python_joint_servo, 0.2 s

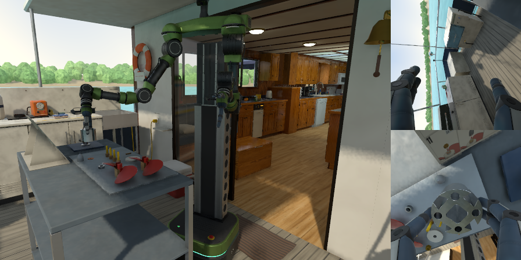R joints 34 29 72 40 -93 102, 594 -478 175, 1 0 -100, -66 -75 -1, 76, tips 0 -46 145, 12 47 146, -12 47 147. L joints 13 -14 140 0 -98 0, 496 312 331, 91 20 -37, -36 -8 -93, 126, tips 0 75 145, 12 -74 147, -12 -74 147. Torso joints 798. Base. Camera 1489 743 456, -86 -47 -20, -48 87 0
right.servo_j([0.589, 0.505, 1.258, 0.697, -1.629, 1.785])
right.gripper.move(0.076)
right.move_thumb(0.000, -0.046, 0.145)
right.move_index(0.012, 0.047, 0.146)
right.move_middle(-0.012, 0.047, 0.147)
left.servo_j([0.219, -0.250, 2.450, -0.001, -1.703, -0.002])
left.gripper.move(0.126)
left.move_thumb(0.000, 0.075, 0.145)
left.move_index(0.012, -0.074, 0.147)
left.move_middle(-0.012, -0.074, 0.147)
torso.move(0.798)
base.move(0.000, 0.000, 0.000)

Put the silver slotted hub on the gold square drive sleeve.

right.servo_j([0.718, 0.512, 1.344, 0.693, -1.713, 1.832])
right.gripper.move(0.061)
right.move_thumb(0.000, -0.018, 0.140)
right.move_index(0.012, 0.023, 0.144)
right.move_middle(-0.012, 0.023, 0.144)
left.servo_j([0.220, -0.251, 2.450, 0.000, -1.703, -0.002])
